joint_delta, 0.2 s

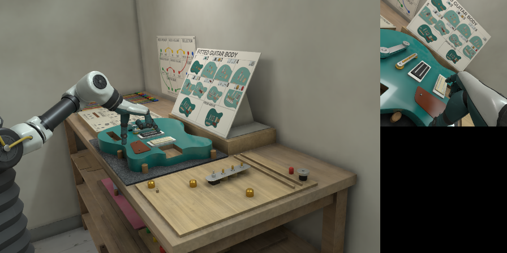R joints -3 11 111 -15 -71 37, 431 -345 932, 11 -8 -99, 84 -53 13, 72, tips 15 -12 123, 15 106 124, 6 44 74, -10 41 66, -21 39 59. Torso joints 457. Base. Camera -384 -1010 1272, 82 49 -30, 49 -87 -7

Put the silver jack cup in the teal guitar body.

R500501500501500500500t501500500i500500500m500500500r500500499l500500500 B488470527
